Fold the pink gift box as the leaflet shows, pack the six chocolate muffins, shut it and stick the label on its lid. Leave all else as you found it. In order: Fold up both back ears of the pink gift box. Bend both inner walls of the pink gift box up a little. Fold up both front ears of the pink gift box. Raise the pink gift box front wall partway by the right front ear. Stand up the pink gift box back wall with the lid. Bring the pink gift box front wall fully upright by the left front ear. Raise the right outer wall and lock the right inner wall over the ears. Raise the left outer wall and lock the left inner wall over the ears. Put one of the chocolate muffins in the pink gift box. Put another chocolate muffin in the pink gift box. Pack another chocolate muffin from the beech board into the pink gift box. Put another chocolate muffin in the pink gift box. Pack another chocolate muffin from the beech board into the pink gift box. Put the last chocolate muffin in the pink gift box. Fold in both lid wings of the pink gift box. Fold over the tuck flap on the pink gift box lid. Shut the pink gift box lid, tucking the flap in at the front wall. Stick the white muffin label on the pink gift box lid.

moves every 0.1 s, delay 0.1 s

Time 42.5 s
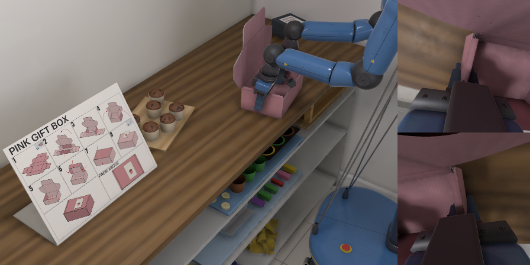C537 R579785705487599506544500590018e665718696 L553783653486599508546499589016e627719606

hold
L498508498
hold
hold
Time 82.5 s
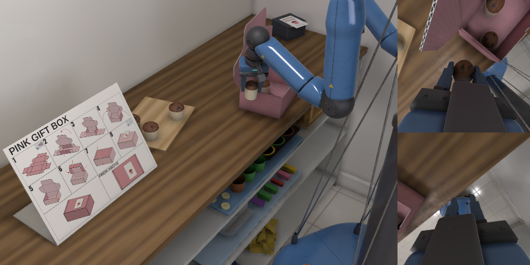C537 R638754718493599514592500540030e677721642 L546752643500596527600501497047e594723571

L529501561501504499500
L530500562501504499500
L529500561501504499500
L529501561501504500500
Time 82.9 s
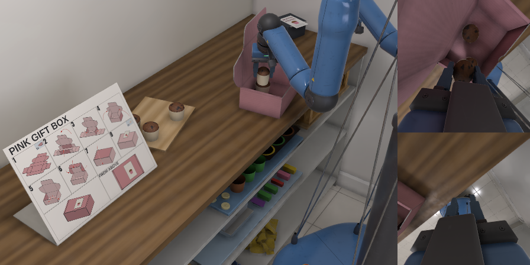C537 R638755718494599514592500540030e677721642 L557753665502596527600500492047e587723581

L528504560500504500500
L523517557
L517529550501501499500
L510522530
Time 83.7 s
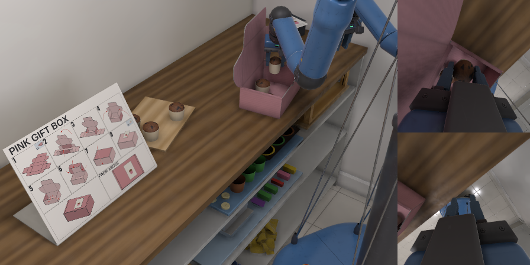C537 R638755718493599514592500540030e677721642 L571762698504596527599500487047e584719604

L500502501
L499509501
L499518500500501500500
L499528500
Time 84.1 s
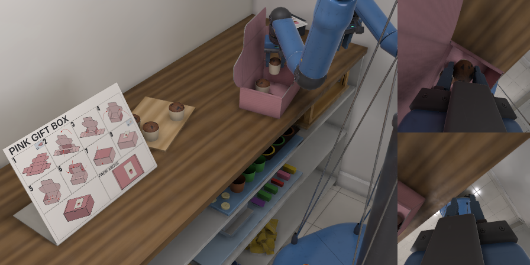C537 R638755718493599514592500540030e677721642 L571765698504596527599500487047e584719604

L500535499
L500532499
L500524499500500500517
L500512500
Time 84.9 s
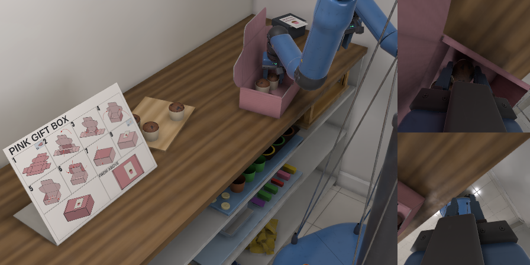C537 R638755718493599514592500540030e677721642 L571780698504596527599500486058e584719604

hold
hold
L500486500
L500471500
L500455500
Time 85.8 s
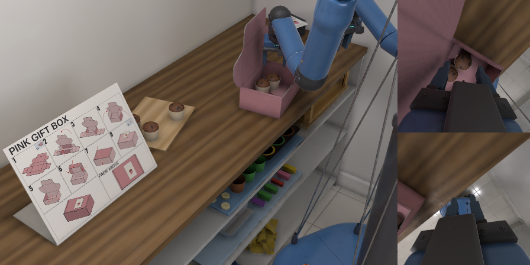C537 R638755718493599514592500540030e677721642 L568759691503596528599500488067e584721595

L472500439499487500500
L470501439499485500500
L470501440500484500500
L471501441500484500500
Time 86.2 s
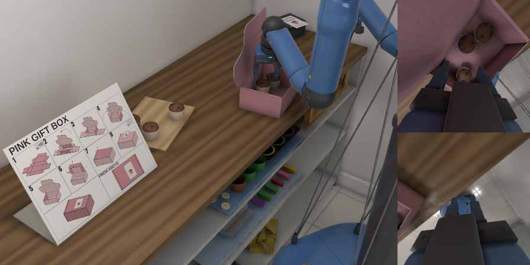C537 R638754718493599514592500540030e677721642 L555759664498596528600500508067e590723576

L470501441499484500500
L467501442499484501500
L462501445499483501500
L453502456499483500500
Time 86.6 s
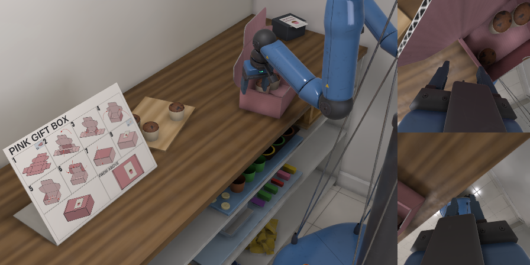C537 R638755718493599514592500540030e677721642 L541759639492596527595500531067e600722567

L444503468499483500500
L436504481499483501500
L433505490499483501500
L432505494500484501500
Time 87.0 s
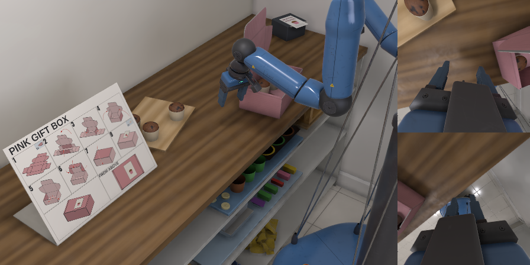C537 R638754718493599514592500540030e677721642 L520760628486596524586499551067e594723574

L432504494500484500500
L432503493500484500500
L433503493499484501500
L432504494499484501500
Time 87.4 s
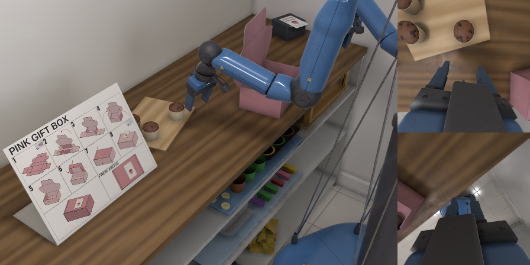C537 R638755718493599514592500540030e677721642 L491762626482596520571499570067e574722584

L432504494500484501500
L433504494500484501500
L434504494500484501500
L440503495500486501500
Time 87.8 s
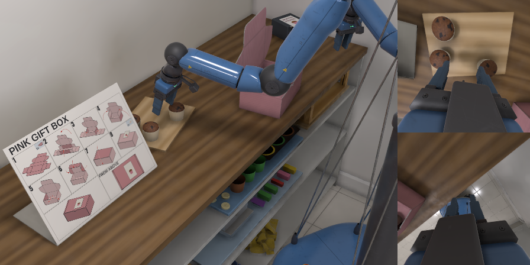C537 R638755718493599514592500540030e677721642 L458764624477596514550500586067e545711592

L445502494500487501500
L458501496500490501500
L479500498
L495500499500498500500
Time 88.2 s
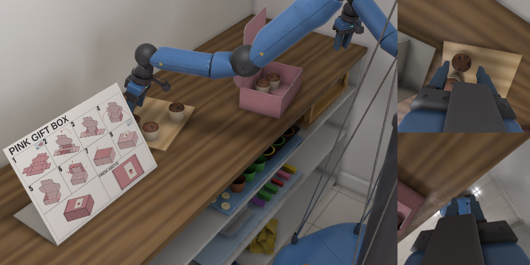C537 R638755718493599514592500540030e677721642 L439765623475596510536500593067e530700595

hold
L500498500
L500503500
L499511499
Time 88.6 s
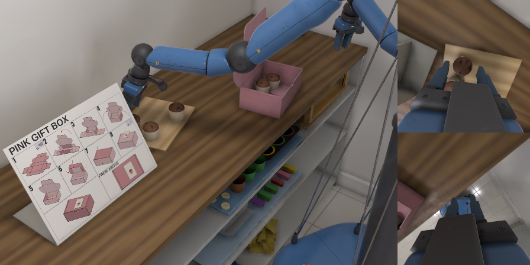C537 R638755718493599514592500540030e677721642 L437765622474596510535500594067e529698595

L499518499500500500497
L499523500
L500524500
L501518500
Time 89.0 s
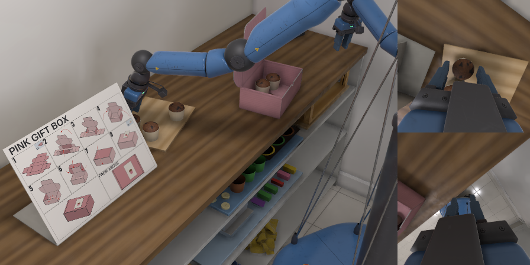C537 R638755718493599514592500540030e677721642 L437774622475596510535500594067e526696596

L501511500
L500504500500500501497
hold
L500500500500500500497
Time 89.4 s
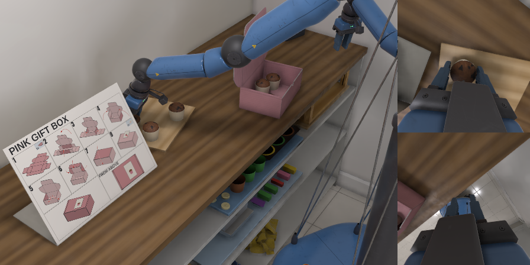C537 R638755718493599514592500540030e677721642 L437778622474596510535500594061e525695596

hold
hold
L501500500500500500497
hold
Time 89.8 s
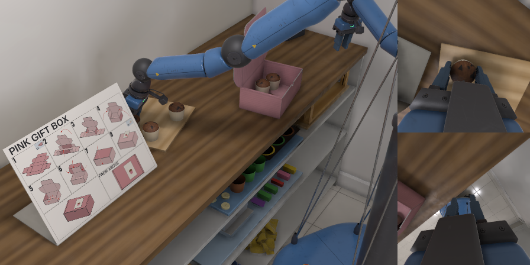C537 R638755718493599514592500540030e677721642 L437778622474596510535500594058e525694596

hold
hold
hold
L500499499500500500497
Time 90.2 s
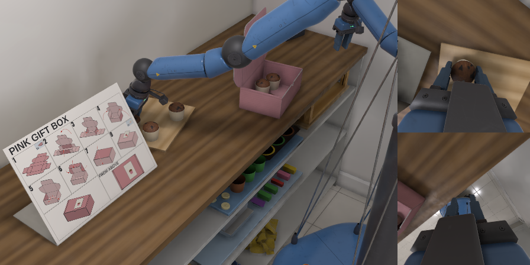C537 R638755718493599514592500540030e677721642 L437778622474596510535500594056e525695596

L500499499500500500496
hold
hold
hold
hold
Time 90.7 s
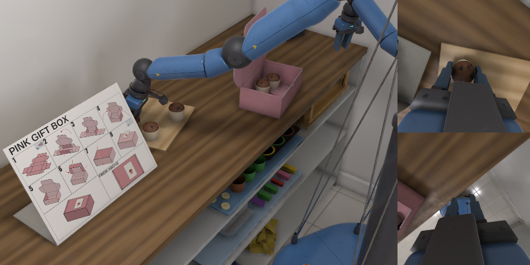C537 R638755718493599514592500540030e677721642 L437778622474596510535500594052e525695596

L500500500500500500497
L500500500500500500496
hold
hold
hold
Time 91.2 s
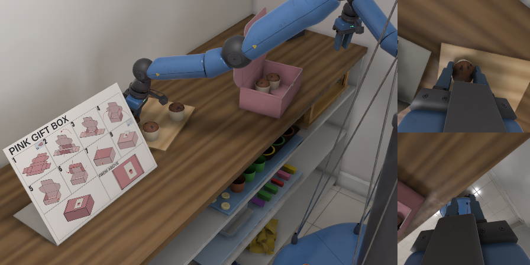C537 R638755718493599514592500540030e677721642 L437778622474596510535500594049e525695596

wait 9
L500496500
L500491500
L500481500
L502471500
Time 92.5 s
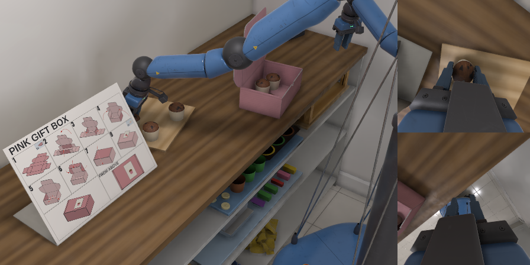C537 R638755718493599514592500540030e677721642 L437775622474596510535500594049e526696596

L506458500
L515452501500501500500
L534466503
L553486504500501499500
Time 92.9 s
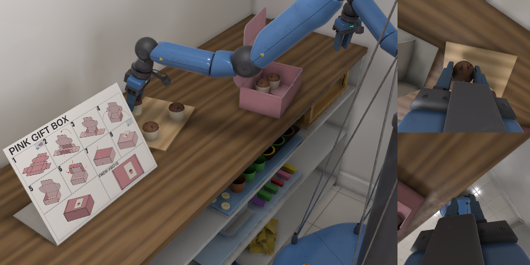C537 R638755718494599514592500540030e677721642 L442757623473596510535500594049e532702594

L562497505500502499500
L563498505500502500500
L564499505500502500500
L563499505500502499500
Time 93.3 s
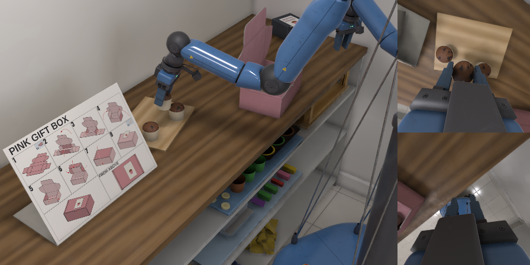C537 R638755718493599514592500540030e677721642 L472755624474596511538500593049e560718589

L563498505500502499500
L563498505500502499500
L564499505500502499500
L564499505500502500500
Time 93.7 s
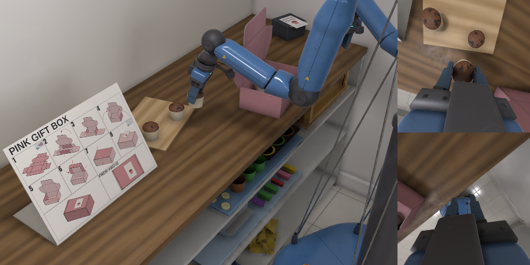C537 R638755718494599514592500540030e677721642 L499754626475596511540500591049e581723582

L564498506500502500500
L563498507500502499500
L561499513500502499500
L557499521500502499500
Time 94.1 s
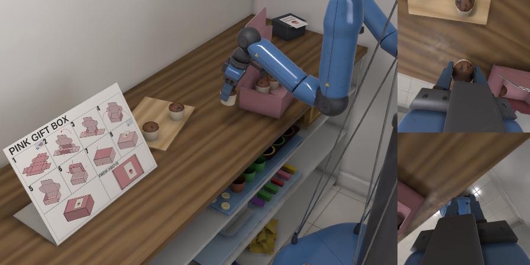C537 R638755718493599514592500540030e677721642 L527753629474596511543501590049e597722570

L549500535500502499500
L540501547501502499500
L532501555501502499500
L525502559500502499500
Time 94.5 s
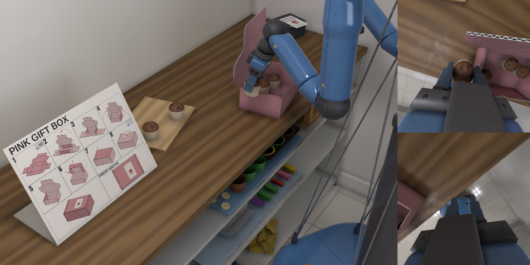C537 R638754718493599514592500540030e677721642 L544752644475596512545500589049e594722568

L514507562
L503512559
L499509539501501500500
L499504515
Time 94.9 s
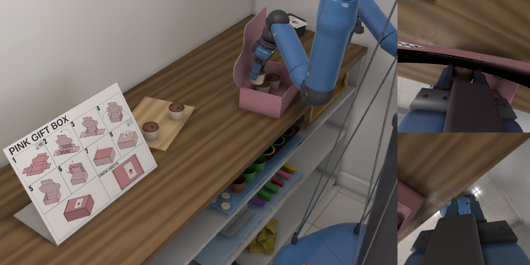C537 R638755718493599514592500540030e677721642 L549756668475596512546501589049e586723586

L500501502
hold
L500501500
L499514501
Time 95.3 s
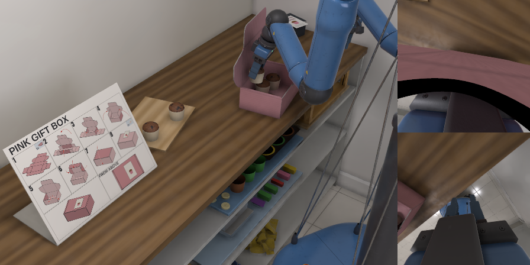C537 R638754718493599514592500540030e677721642 L549756669475596513547500588049e585722589

L499529501
L500541500
L500546499
L500538499
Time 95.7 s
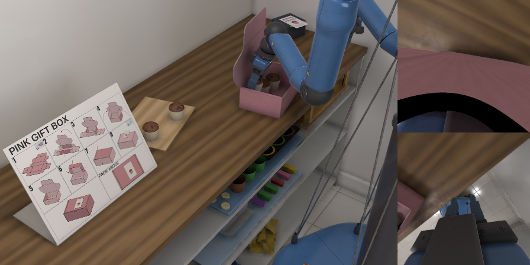C537 R638755718493599514592500540030e677721642 L548770670475596513547500588049e586723587

L500526500500500500516
L501514500
hold
R500500500
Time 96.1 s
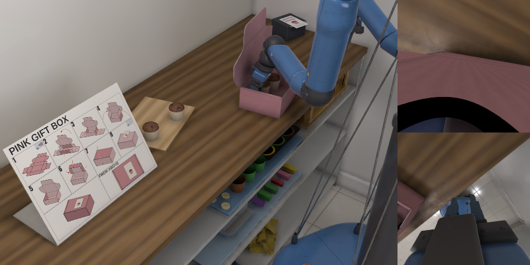C537 R638755718493599514592500540030e677721642 L548780670475596513547500588064e586723586

hold
hold
L500486500
L500471500
L500455500
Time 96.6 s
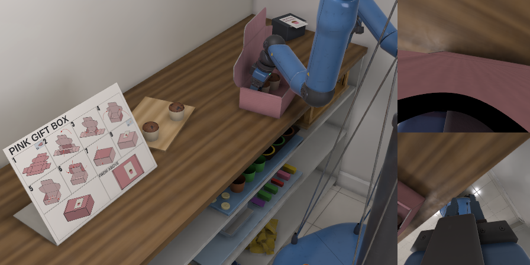C537 R638755718493599514592500540030e677721642 L548776670475596513547500588065e586723586

L500448496500500500503
L501463473
L501486448
L492498438499501499500
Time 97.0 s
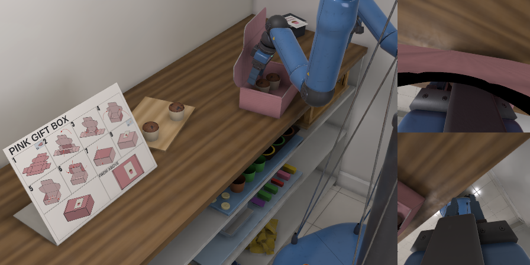C537 R638755718493599514592500540030e677721642 L549759662475596513547500588065e589723578

L481500439498502498500
L471501444498502497500
L463502449498502497500
L454503460498502498500
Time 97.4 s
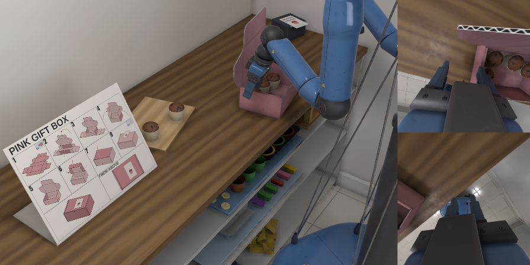C537 R638754718493599514592500540030e677721642 L539759637479597512549499587068e597722567

L447505470498502498500
L441505477497502498500
L438505481497501498500
L437505483498501498500
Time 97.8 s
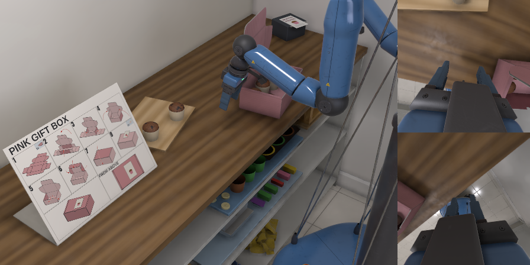C537 R638755718493599514592500540030e677721642 L515760625483598510552500585068e588723578

L437505484498502498500
L437504484498502498500
L438504484498502498500
L438504484498502498500
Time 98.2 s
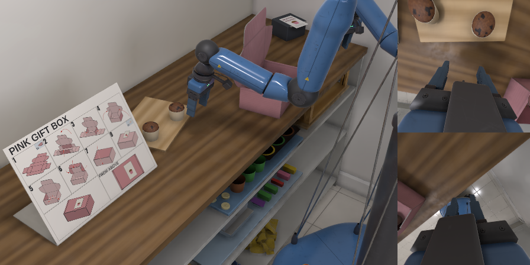C537 R638755718493599514592500540030e677721642 L491763619487599509554500584068e571721585

L437504484499502498500
L437504484499502499500
L442504485498502499500
L464502491
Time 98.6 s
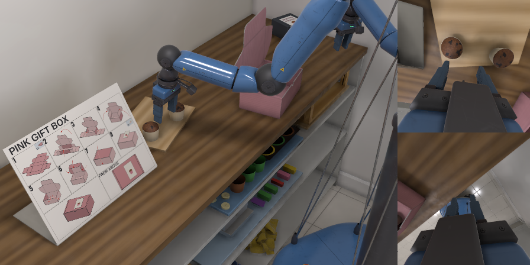C537 R638755718493599514592500540030e677721642 L464765613491599507557499582068e547712589

L487500497
L499499500
hold
hold
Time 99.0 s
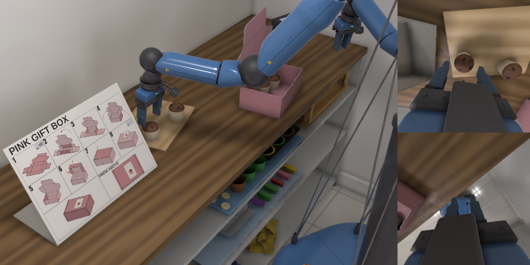C537 R638755718493599514592500540030e677721642 L455765610491599506558500582068e538707589

hold
L499501500
L499501500
hold
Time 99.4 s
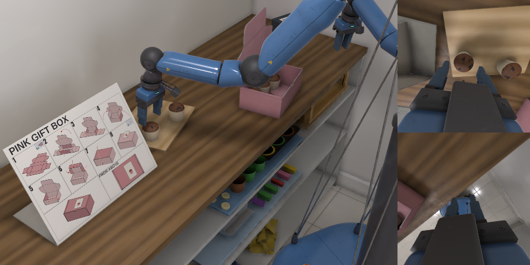C537 R638755718493599514592500540030e677721642 L455765610491599506558500582068e538707589

L500500500
hold
hold
L500507500
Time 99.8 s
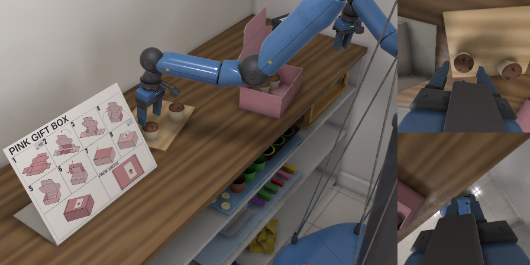C537 R638755718493599514592500540030e677721642 L455766610491599506558500582068e538707589

L499516501500500500497
L499522501
L500524500
L500520500
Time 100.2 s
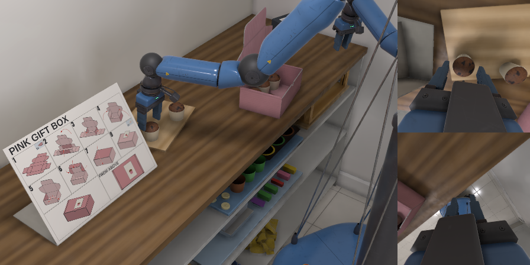C537 R638755718493599514592500540030e677721642 L455772611491599506558500582068e537706590

L500514500500500500497
L500507500
L500502500500500500497
hold
